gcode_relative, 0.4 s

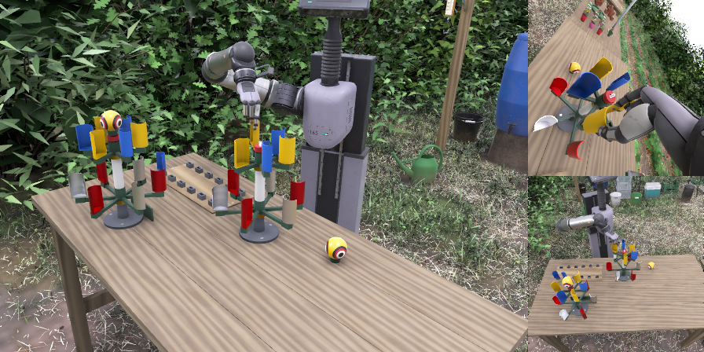R 482 -90 318, -1 2 -100, 80 60 0, 24, tips 13 14 105, 13 64 105, 6 38 53, -8 36 47. Base. Camera 1550 430 686, -83 -38 -41, -42 91 2

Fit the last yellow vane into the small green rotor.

G91 G1 X-3.8 Y5.3 Z-10.0 A0.1 B0.1 C-4.8 S8.7
